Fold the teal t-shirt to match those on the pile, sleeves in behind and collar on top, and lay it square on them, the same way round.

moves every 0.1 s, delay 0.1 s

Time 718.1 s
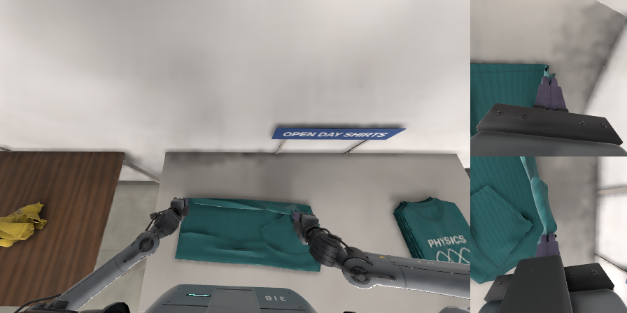C569 R566683255499589546508455589003e642589220 L441706271501589546507454589005e381624187 E502569

R501505489506500499500e488532496 L499500496505500500500e498497498
R500505488506500499500e488530492 L499500495506500500500e500498496
R500508484508501500500e487532485 L500501495508500500500
R500512479510501500500e487531477 L500502494509500500500
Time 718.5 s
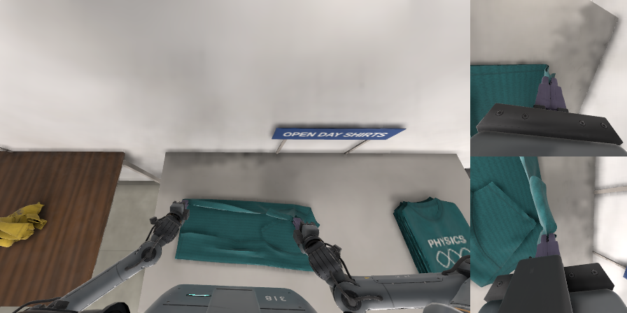C569 R566685249500585553507447585003e638602218 L440706269501584554507447584005e379623186 E502569

R499514478510500499500e488526470 L499503493509499500500
R499515480510500499500e490520466 L499503494509499500500
R499516483509500500500e491515468 L500503495509500500500
R499517484509500500500e491512472 L500503495509500500500
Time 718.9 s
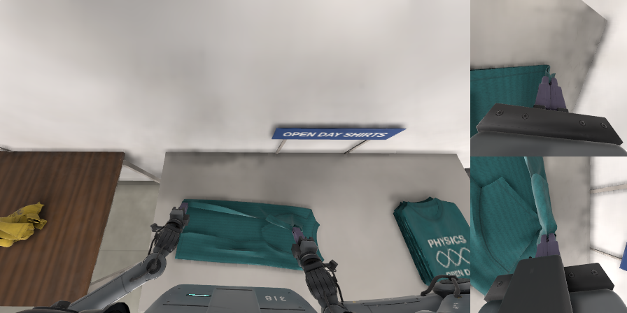C569 R566692238501575566507434575003e632614202 L440707266501575566506435575005e382623181 E502569

R499517486508500500500e490511477 L500503497509500500500
R499517488507500500500e490511481 L500504497508500500500
R500517490507500500500e489511483 L500504497507500500500
R499516492507500500500e489510485 L500504498507500500500
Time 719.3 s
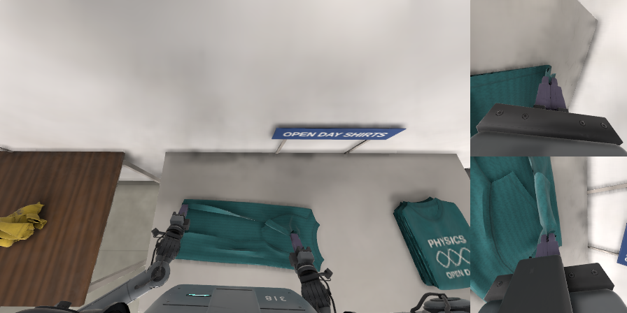C569 R565700233501567574507426567003e627619193 L440709265501567574506426567004e385625178 E502569

R499515494506500500500e489509486 L500504498506500500500
R500514495506500500500e490508485 L500503499506500500500
R500514496505500500500e490507487 L500503499506500500500
R500512497504500500500e490507490 L500503499505500500500
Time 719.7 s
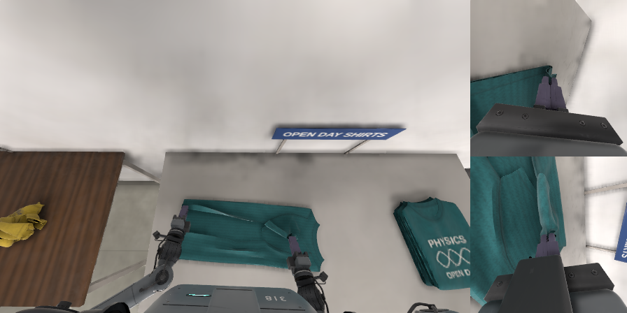C569 R565707230500560580507420560003e622623186 L440711264501560580507420560004e388626176 E502569

R500507499503500500500e494504494 L500501500
hold
hold
hold
hold
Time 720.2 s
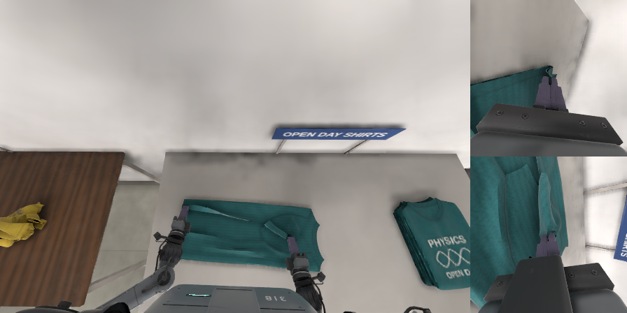C569 R565708230500558582507419557003e621624185 L440711264501558581507419558004e388627176 E502569

L500500500
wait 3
R500501499
R499502496 L500501497
R498502492e497500491 L500502494
R498503490e496500488 L500502493501500501500
R498503490e496500489 L500502493
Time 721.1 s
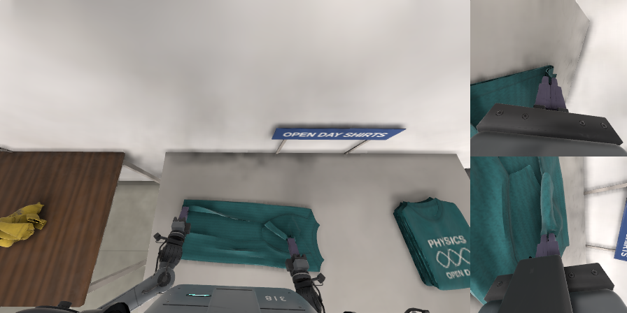C569 R565709228500558582507419558003e620625182 L440712262500558582507419558004e389627175 E502569

R499502493e497499491 L500501495
R500501495500500500512e498498492 L500500496500500500511
R500500496e499498493
R500500497500500500521e499498493 L500500498500500500520
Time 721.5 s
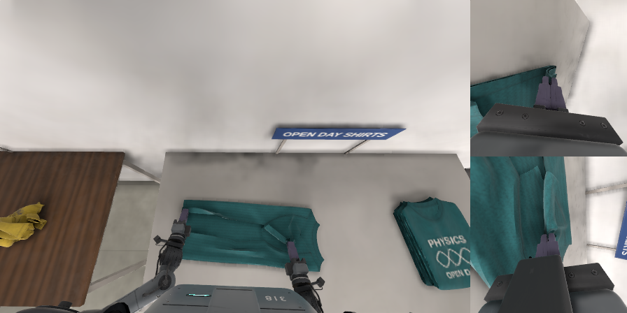C569 R564710225500558582507419558003e619624178 L440712260500558582507418557004e389626174 E502569

R500500498e499498493
R500500498e499498494 L499500499
R500500498e499498494 L500500499
R500499497e499497493 L500500497
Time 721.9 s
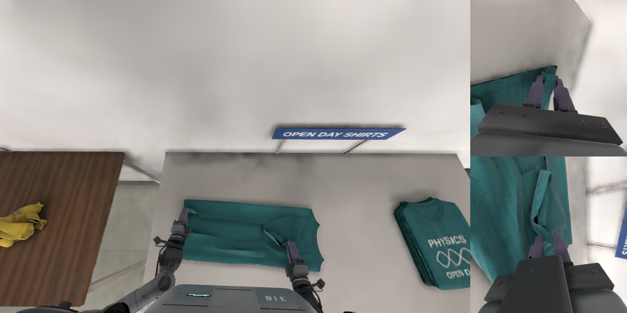C569 R564710224500558582507419558024e618623176 L440712260500558582507418557024e389626174 E502569

R500497493497500500500e503492491 L500498494498500500500
R500494488493500500500e507487490 L500495490495500500500
R500491486492500500500e509484489 L500491487494500500500
R500488487492500500516e509483490 L500489486494500500516
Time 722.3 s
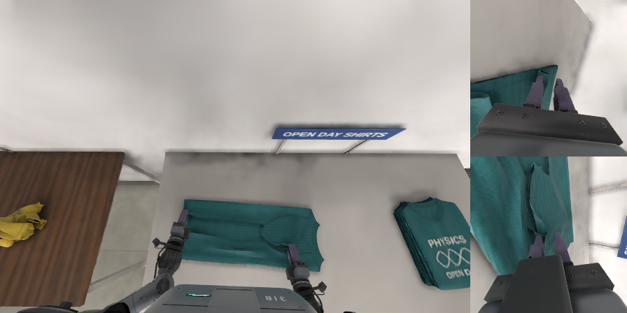C569 R564708220501563577507423563024e621618171 L440710256500561579507421561024e386623173 E502569

R500487490489500500500 L500488488491500500500
R499486494487500500500 L501487491487500500500
R498485497486500500500 L502486494485500500500
R498484496485500500500 L502484494485500500500
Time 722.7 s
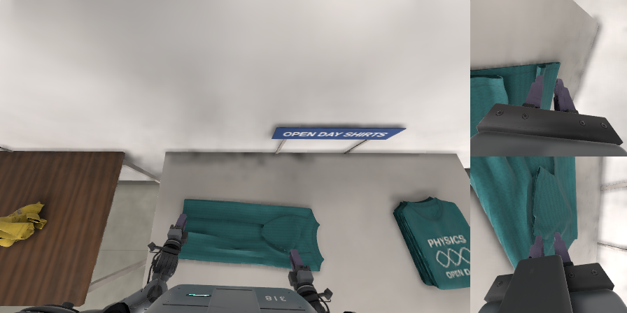C569 R564703216501574567507433574024e625612171 L440705251500571570507430571033e382619173 E502569

R497483497485500500500 L503482495485500500500
R497483498486500501500 L503483496486500500500
R498489500492500501500 L502489498492500500500
hold
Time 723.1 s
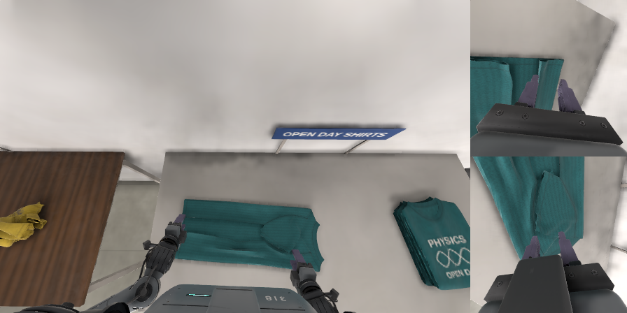C569 R563695215500588547507453588040e631606175 L441697249500586551507449586040e377615176 E502569

L500500499
hold
hold
B497503495
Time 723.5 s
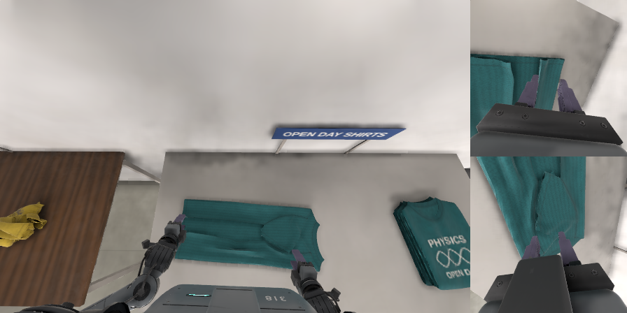C569 R563694215500588547507453588040e631606175 L442697249500586550507450586040e377615176 E502569

B493508486
B488514477
B482521468
B478526459
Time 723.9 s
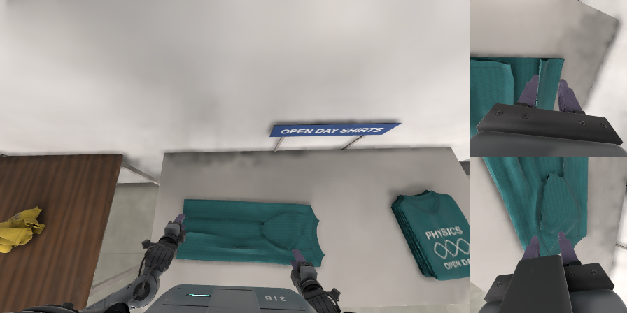C569 R563694215500588547507453588040e629606172 L442697249500586550507450586040e375615177 E502569

B474531451
B470536444
B467540438
B465543432
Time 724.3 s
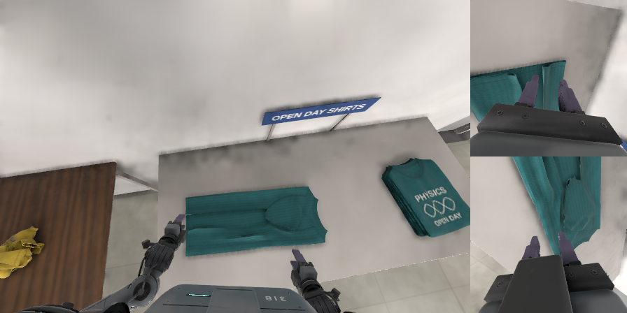C569 R563694215500588547507453588040e631606175 L442697249500586550507450586040e377615176 E502569

B464546428
B462549425
B461550423
B461550422
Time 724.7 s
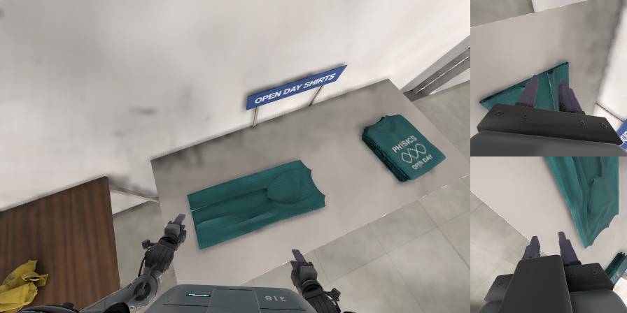C569 R563694215500588547507453588040e628606169 L442697249500586550507450586040e374615178 E502569

B461550422
B461550423
B462548426
B464545430
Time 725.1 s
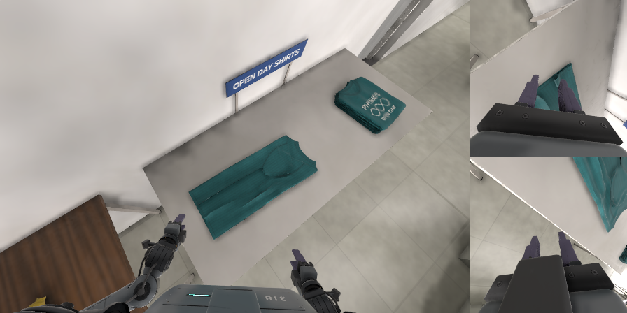C569 R563694215500588547507453588040e631606175 L442697249500586550507450586040e377615176 E502569

B467541435
B470537441
B473533448
B477528455
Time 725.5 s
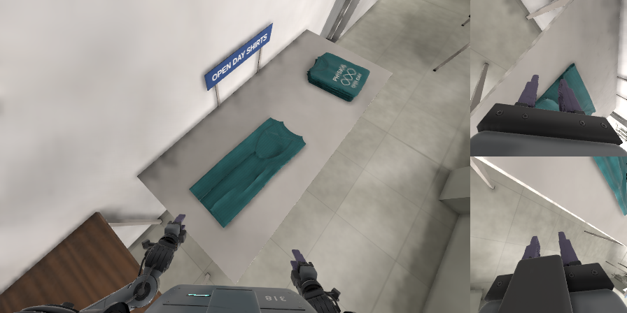C569 R563694215500588547507453588040e631606175 L441697249500586550507450586040e377615176 E502569

B481523463
R501500501 B485518472
B490511481
B495505491
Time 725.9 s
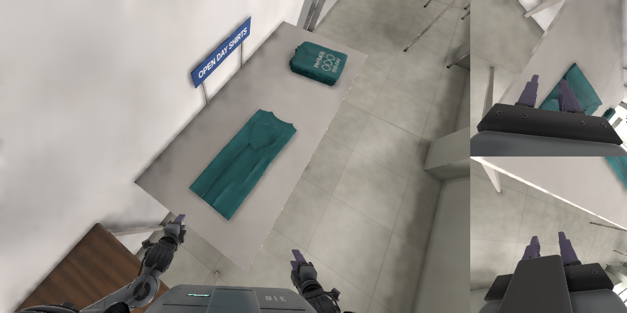C569 R563695215500588547508453588040e631606174 L441697249500586550507450586040e377615177 E502569

hold
hold
hold
hold
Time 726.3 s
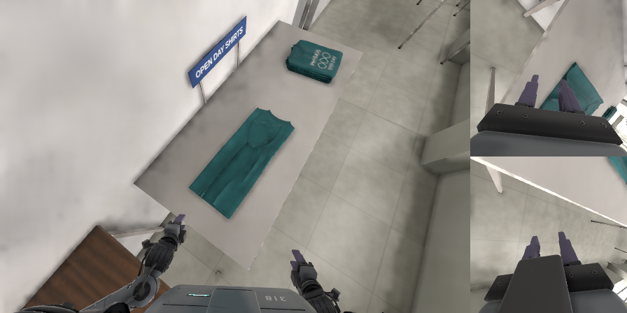C569 R563695215500588547507453588040e631606175 L442697249500586550507450586040e377615176 E502569

hold
hold
hold
Le494500513
Le489500525
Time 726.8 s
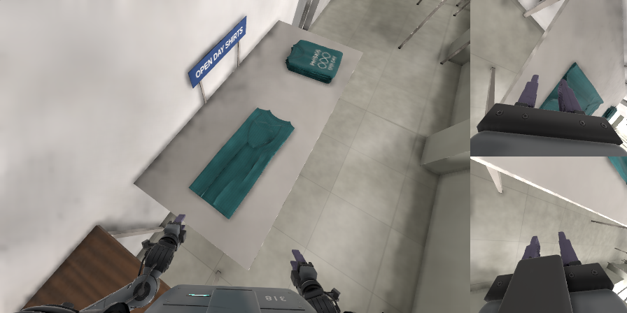C569 R563694215500588547507453588040e631606175 L442697249500587550507450586040e376615179 E502569

Le489500527
L500500500e491499526
Le492499525
Le494500524
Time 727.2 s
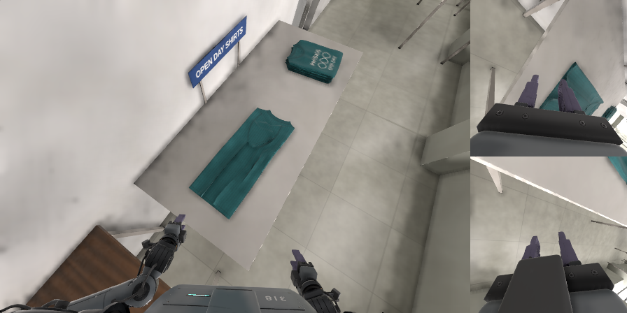C569 R563695215500588547507453588040e631606175 L442697249500586550507450586040e372615187 E502569

Le495500523
Le496499523
Le497500522
Le497500521
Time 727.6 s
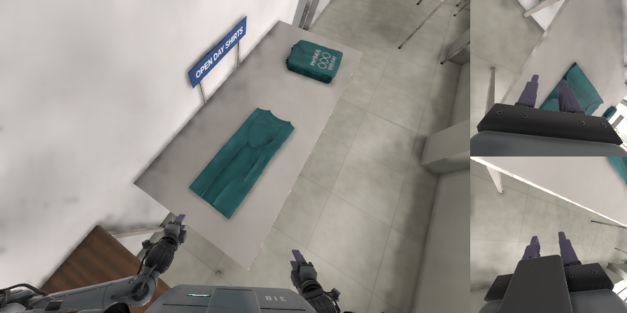C569 R563695215500588547507453588040e631606175 L441697249500586550507450586040e370615198 E502569

Le498500521
R497500502500501501497 L501500502499501501497e500500518
R490501507499502502497 L502501506499502502500e502503511
R484503511498502504500 L502502509498502504500e504506507
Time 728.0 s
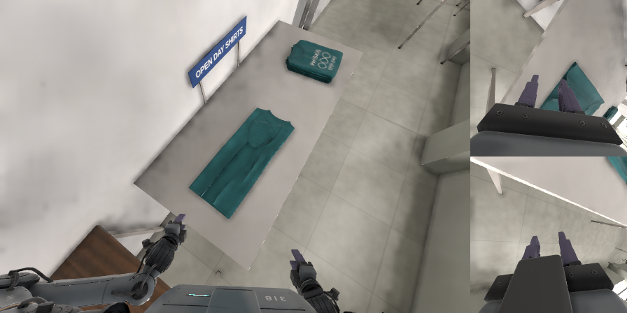C569 R561695216499589547509454588039e630608175 L442697250499587550509451586039e369615208 E502569

R480503513497503505500 L502503511497503505500
R478503515497503505500 L504503514497504505500
R474504517497504506500 L503502515497504506500
R472504519497504507500 L502502516496504507500
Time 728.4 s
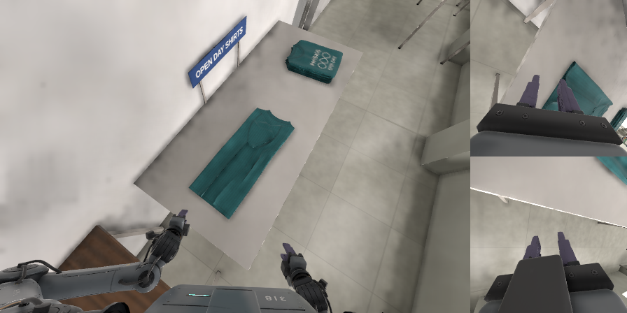C569 R552696222495590543516458589037e627613175 L443698255495589546516455588037e371617210 E502569

R471504520497504508500 L503503516496504507500
R470504520496505508500 L504503518496504508500
R468505521496505508500 L504504518496505508500
R467505522496505508500 L504504519496505508500
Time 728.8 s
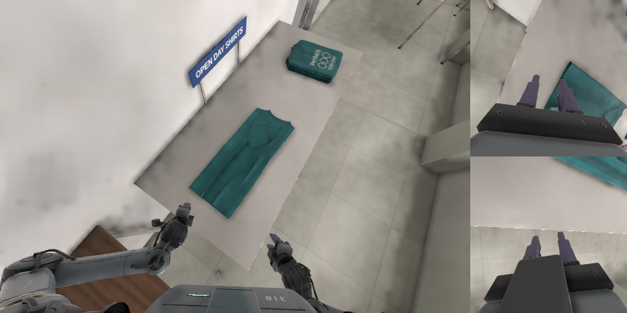C569 R537699232487591539529466590037e619624178 L445700264487590541529464589037e376623217 E502569

R465504523496505508500 L503504519495505509500
R465504523496505509500 L505503520495505508500
R465505523496505509500 L504504520495505508500
R466505522495505509500 L504504519495505508500
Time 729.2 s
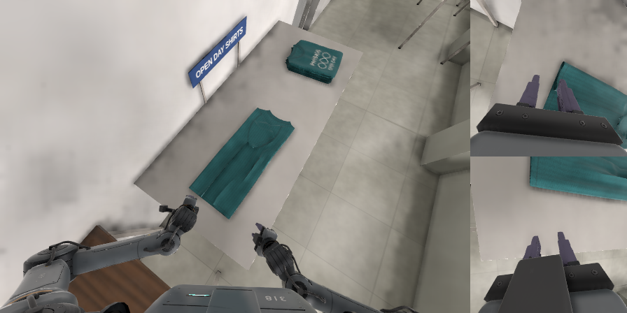C569 R523701241479591535538475589037e612631182 L446702271479591536538474589037e381627220 E502569

R465505522495505509500 L504504520496505508500
R467505522496505508500 L504504519496505508500
R468504521497505508500 L503503518496505508500
R470504519497505508500 L503503517496505508500
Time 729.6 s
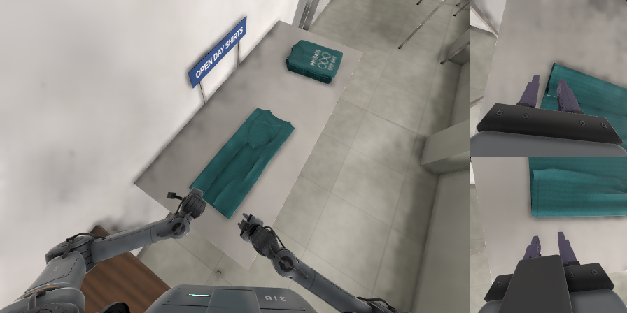C569 R508703251470590531548486587037e600639183 L448704280470590532548486587037e388632224 E502569

R472504518497504508500 L504503516496505507500
R474503517497503507500 L504503514497504506500
R476503515497503506500 L503502513497503505500
R478503514497503505500 L502502512497503505500
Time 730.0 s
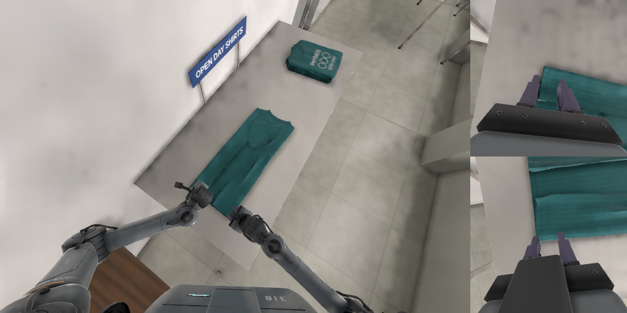C569 R496705259462588529554496584037e585645182 L449705287462588529555496584037e394635230 E502569

R482502513498503505500 L502502511498503505500
R487501509499502504500 L502502508498502503500
R494501504499501501500 L501501503499501501500
hold
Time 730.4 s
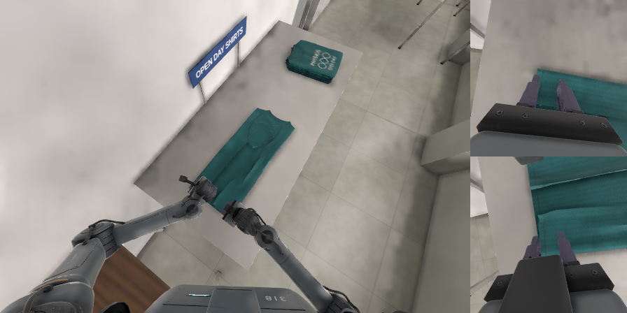C569 R489706264458586527557502582037e575648184 L450706291458587527557502582037e399637233 E502569

hold
hold
R500505499 L500505500
R500511499 L500511500
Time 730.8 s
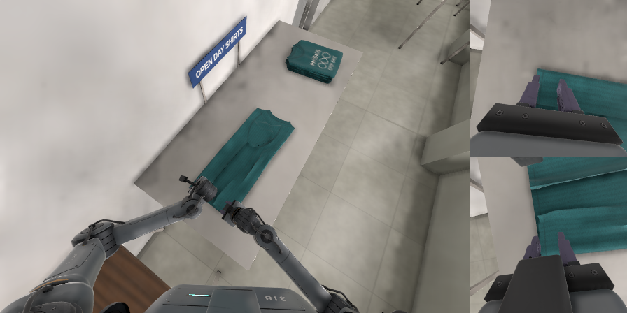C569 R489706264458587527558502582037e574648184 L450706291458587527558502582037e398636234 E502569

R500515499 L500514499
R499515500 L499515499
R499514500 L499514500
R499511499 L500512500
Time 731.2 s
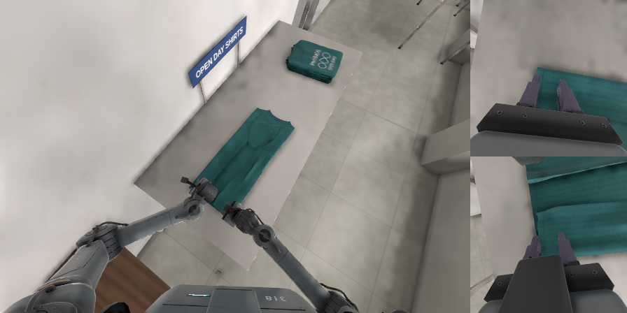C569 R488712263458587527557502582037e574648185 L449712291458587527558502582037e400638232 E502569

R500506499 L500507500
R500502499500500501500
hold
R500500500
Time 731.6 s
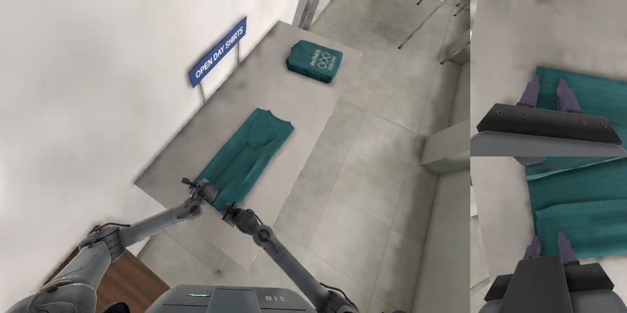C569 R488715263458586527557502582037e574648186 L449715291458587527558502582037e402639231 E502569

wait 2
R500501500
R500502500 L500502500
R500503500 L500503500
R500503500 L500502500
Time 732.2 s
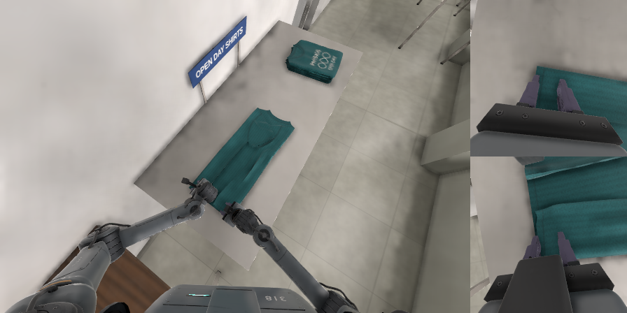C569 R488715263458586527558502582037e574648186 L449715291458587527558502582037e402639231 E502569

R500503500 L500502500
R500504500 L500502500
R500504500 L500502500
R500504500 L500502500
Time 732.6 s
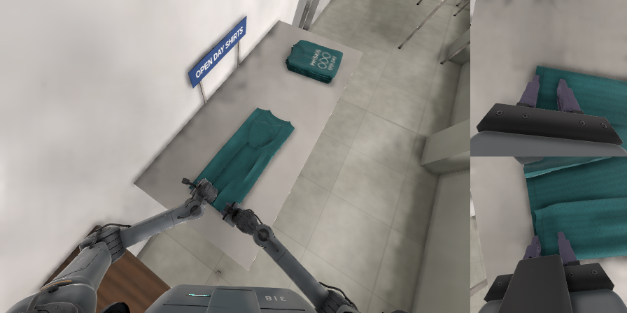C569 R488717263457586527558502582037e574648186 L449716291458587527558502582037e402640230 E502569

hold
L500501500
R501503499 L500502500
hold
R501503500500500499495 L500501500500499500494
R502503501 L501502501
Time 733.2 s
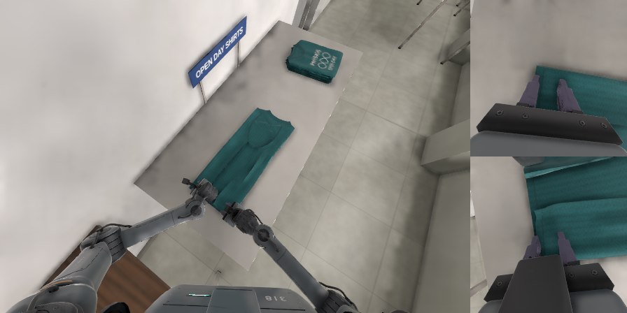C569 R488717263457586528558502582037e574648186 L449717291458587527558502582037e403640230 E502569

R502504502500500500490 L502502502500500500490
R503504502500500500490 L502501502
R503503500499500500495 L501502502500500500490
R503503501 L501502502500500500494
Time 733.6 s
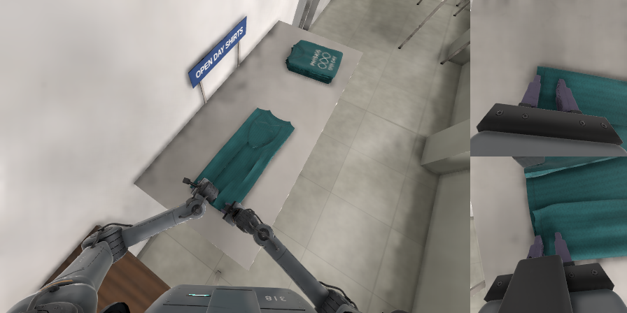C569 R488717264457586528558502582026e574648186 L450717291458587527557502582028e403640231 E502569

R503504501500500499495 L501502502500500500490
R503504501500500499500 L501502501
R503504501499500499495 L501502501500500500495
L501502502
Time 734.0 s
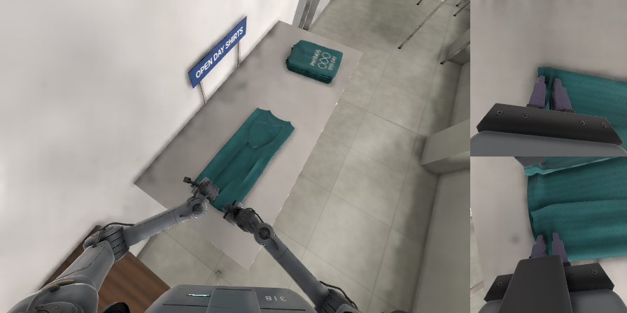C569 R489717265457586528558502582014e574649187 L451717292458587527557502582013e404640231 E502569

R503504501500500500496 L502502502500500500496
R503504502 L502502502
R503503501499500499497 L502502502500500500497
R504504502 L502502502
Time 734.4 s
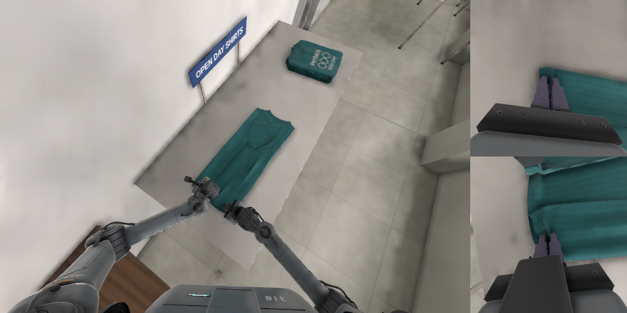C569 R490717266457586528558502582004e574649187 L451717293458586527557502582008e405641232 E502569

hold
R504503501 L502502502
R504504501
R503504501
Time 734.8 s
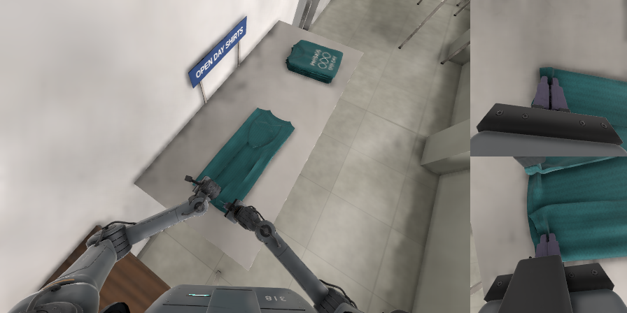C569 R490717267457586527558503582004e574649187 L452717294458586527557502582008e406641232 E502569

hold
hold
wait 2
R501499500
R502497500500500499516
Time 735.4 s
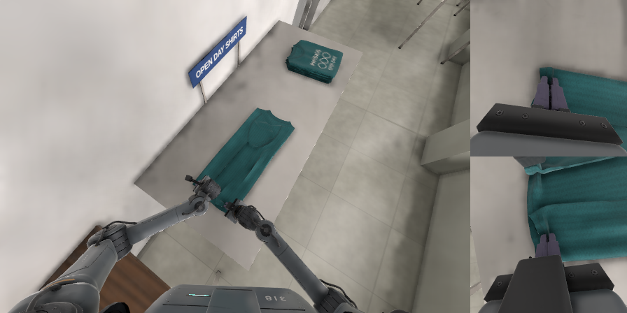C569 R490717267457586527558503582004e574649187 L452717294458586527557502582008e406641232 E502569

R501498499503500498500
R499498498505500497536
R498497497505500496500
R498497497505500496500
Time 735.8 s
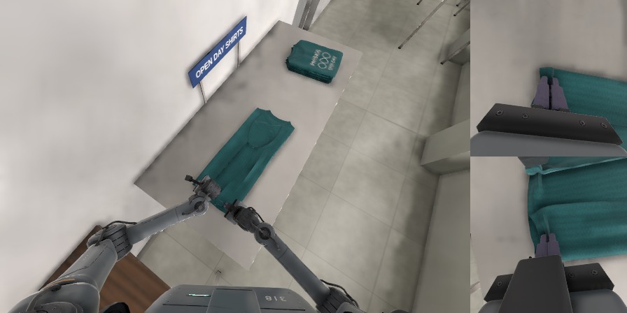C569 R490716266460586530558498582010e576649188 L452717294458586527557502582008e406641232 E502569

R499499497505500497500
R499500498504500497500
R500501499503501498500
hold
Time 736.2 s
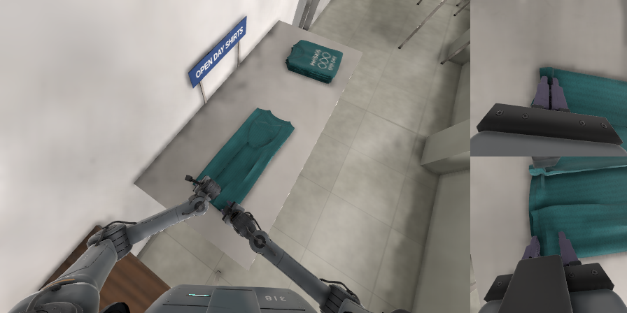C569 R489715265465586537557488581040e578648190 L452717294458586527557502582008e406641232 E502569

R501503499500500500500
R500504499
R500503499
hold
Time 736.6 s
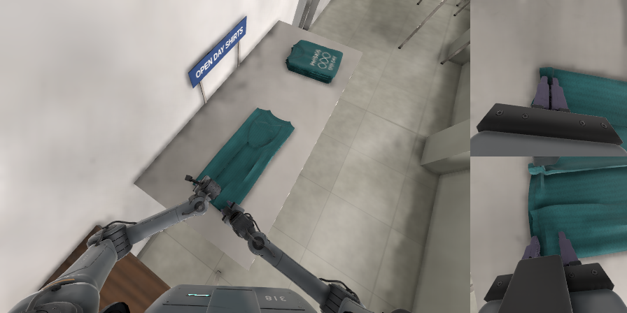C569 R489716265465586538558488581040e578648190 L452717294458586527557502582008e406641232 E502569

hold
hold
R501502499
R501503499
hold
R501503499
R501504499
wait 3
R501504500500500499493
hold
R502503501500500499490
R503503502
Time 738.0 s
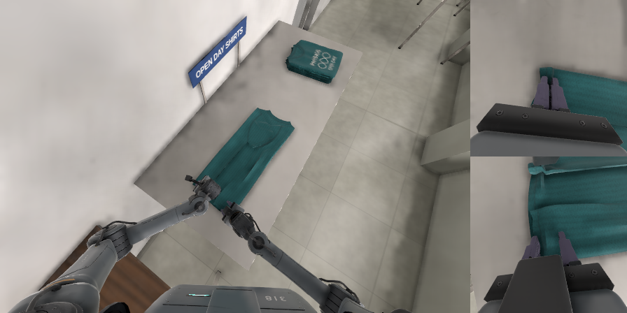C569 R490716265465586538558488581040e578648190 L452717294458586527557502582008e406641232 E502569

R503504502
R503503502500500500492
R503503503500500500490
R503503503
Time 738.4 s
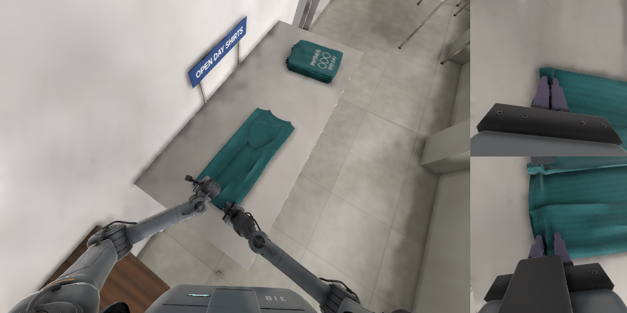C569 R490716266465586537557489581022e578648190 L452717294458586527557502582008e406641232 E502569

R503504502500500499492
R503504502
R503503502500500499497
R504503502
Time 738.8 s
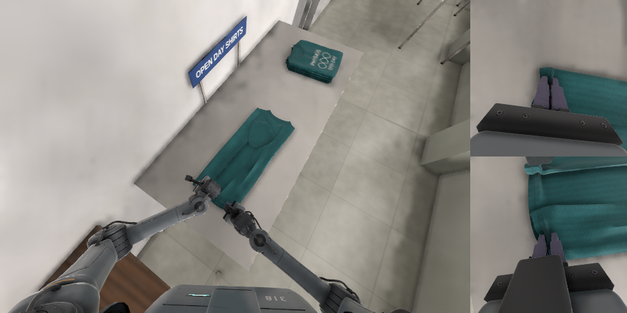C569 R491717267465586537557488581010e578649191 L452717294458586527557502582008e406641232 E502569

R504503502500500499496
R503504502
R503503502
R504503502
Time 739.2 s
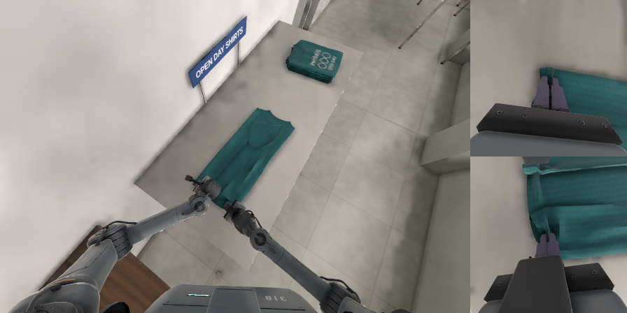C569 R491717268465586537557488581004e578649191 L452717294458586527557502582008e406641232 E502569

R503504502
hold
hold
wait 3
R502503501e506500507
